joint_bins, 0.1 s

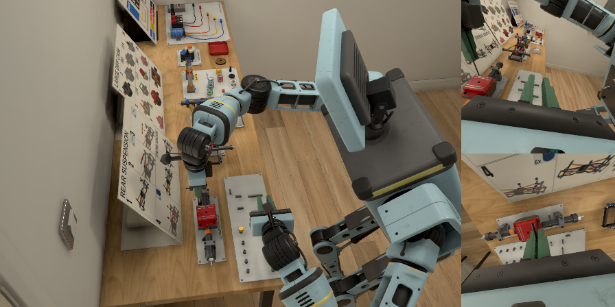R joints 130 6 -87 61 -85 97 -126, 605 -26 155, 0 0 -100, 1 -100 0, 2. L joints 80 51 -45 126 -68 47 -36, 419 57 188, 1 -96 -28, -100 -1 -1, 16. Torso joints 345. Base. Camera 603 755 1147, -8 -68 -73, -99 12 0

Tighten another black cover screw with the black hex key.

127 128 128 129 127 127 121 0 128 128 128 128 128 128 128 37 128 128 128 128
